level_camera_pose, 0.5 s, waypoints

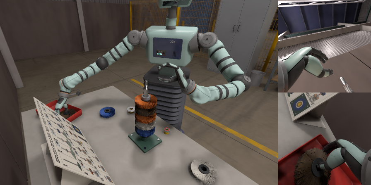R -470 558 751, 0 100 0, -38 0 -92, 32, tips 13 17 104, 20 62 105, 5 61 105. L 88 216 582, -100 0 1, 0 100 0, 31, tips 13 -18 105, 20 -61 106, 5 -61 105. Base. Camera 585, 0 46 89, 100 0 0
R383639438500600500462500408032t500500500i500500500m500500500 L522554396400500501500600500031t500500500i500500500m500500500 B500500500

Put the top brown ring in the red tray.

R383639438500600500462500408041t500495500i500505500m500505500
